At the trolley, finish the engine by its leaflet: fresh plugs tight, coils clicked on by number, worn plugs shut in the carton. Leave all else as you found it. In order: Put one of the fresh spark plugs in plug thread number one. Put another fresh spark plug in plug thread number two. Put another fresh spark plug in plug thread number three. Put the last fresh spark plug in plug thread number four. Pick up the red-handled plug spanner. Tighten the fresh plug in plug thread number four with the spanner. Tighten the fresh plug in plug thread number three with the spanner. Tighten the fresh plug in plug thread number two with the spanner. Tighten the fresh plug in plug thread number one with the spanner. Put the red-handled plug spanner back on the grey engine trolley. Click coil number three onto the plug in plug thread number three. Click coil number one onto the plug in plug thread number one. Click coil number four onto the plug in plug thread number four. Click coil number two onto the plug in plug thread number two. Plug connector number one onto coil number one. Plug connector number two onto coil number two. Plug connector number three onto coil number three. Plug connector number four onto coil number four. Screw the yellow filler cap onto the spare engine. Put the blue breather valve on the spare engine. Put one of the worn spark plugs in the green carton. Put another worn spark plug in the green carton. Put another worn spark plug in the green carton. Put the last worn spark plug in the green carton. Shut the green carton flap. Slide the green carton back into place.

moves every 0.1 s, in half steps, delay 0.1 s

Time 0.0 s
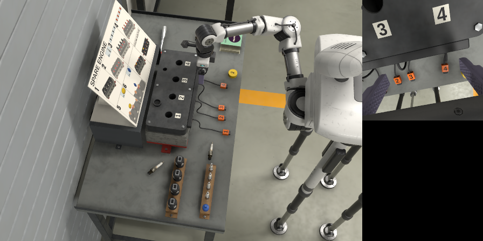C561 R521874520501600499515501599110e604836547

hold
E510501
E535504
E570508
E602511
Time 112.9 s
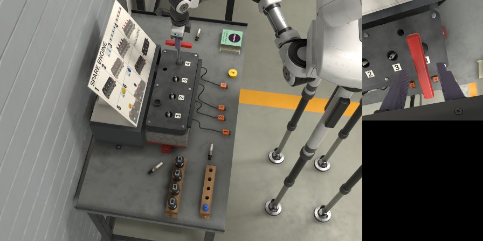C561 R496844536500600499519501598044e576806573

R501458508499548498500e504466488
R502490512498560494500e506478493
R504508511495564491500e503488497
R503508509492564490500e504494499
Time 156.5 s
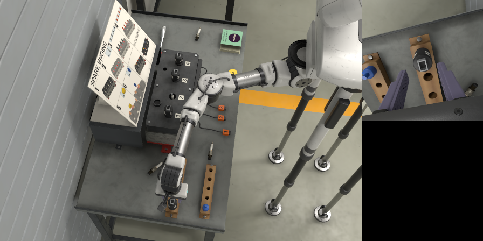C561 R490893385500600500401500516046e522829470

R500518500
R500534500
R501546502
R501548502
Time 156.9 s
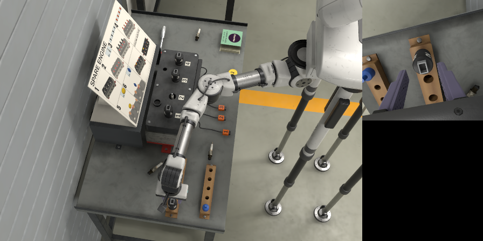C561 R490896385500600500401500516046e522831470

R501546502499498498500e500520500
R500540500
R500524500
hold
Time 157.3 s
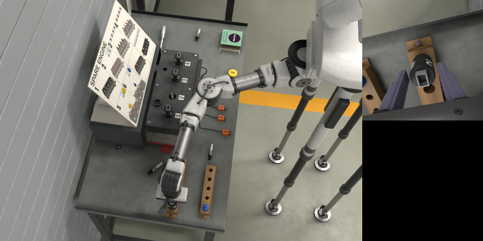C561 R490907386501600500401501515046e522836469

hold
hold
R500500500500500500460
R500500500500500500460
R500500500500500500460
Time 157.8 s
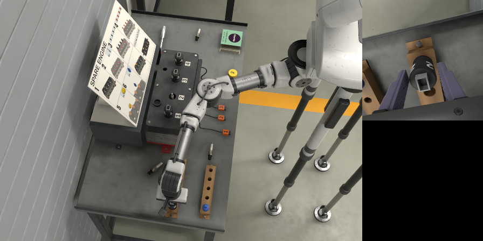C561 R490907386501600500401501515046e522836469

hold
R500500500500500500464
hold
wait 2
R500470500
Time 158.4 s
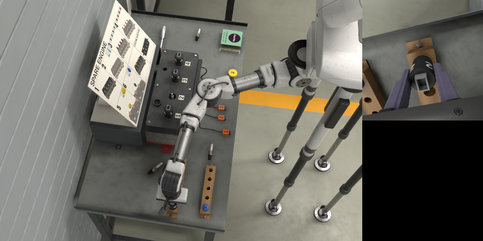C561 R490907386501600500401501515035e522836469

R501436502
R500406506e498448511
R501396515e499444520
R499402539e495444538
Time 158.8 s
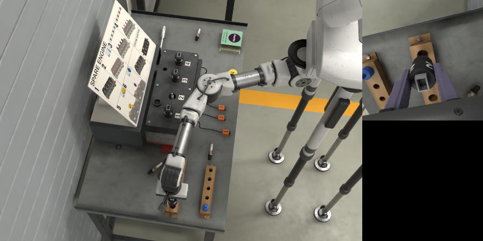C561 R490893387501600500401501515035e522831471

R498418565
R498434586
R498448599
R500456603e500470598
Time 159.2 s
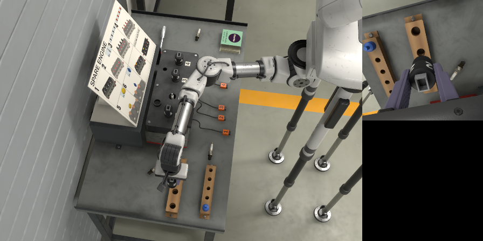C561 R490877400501600499401501515035e521821483

R498458603e507472598
R498456603e511474594
R498458603e517476592
R500458603e523476590
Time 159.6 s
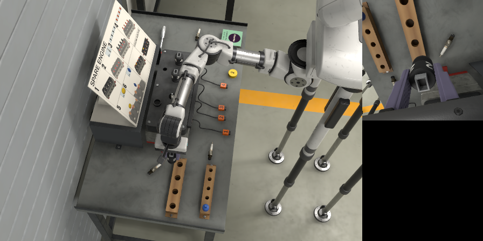C561 R490868421501600499401501515035e522816504

R500456603e526480586
R498456603e529484583
R498456603e534482581
R498458603e537484576
